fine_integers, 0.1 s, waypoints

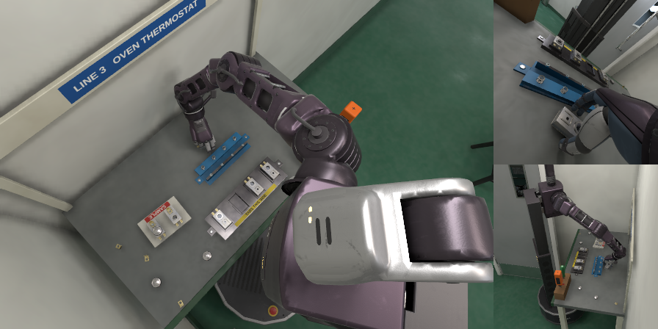R 355 -332 839, 0 0 -100, -60 80 0, 48, tips 12 8 104, 20 70 105, 5 69 105, -8 34 55, -18 33 50. Base. Camera 186 53 1824, 1 -32 -95, -97 -23 6
35456,-33245,83949,9848,-29830,-43,4843,1247,841,10447,2048,6964,10529,514,6922,10508,-792,3363,5497,-1823,3258,4957,0,0,0

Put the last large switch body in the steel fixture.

35493,-33181,83929,9842,-29832,-33,3756,1247,1341,10447,1948,6464,10529,514,6422,10508,-792,3364,5509,-1813,3258,4962,50,-62,-4
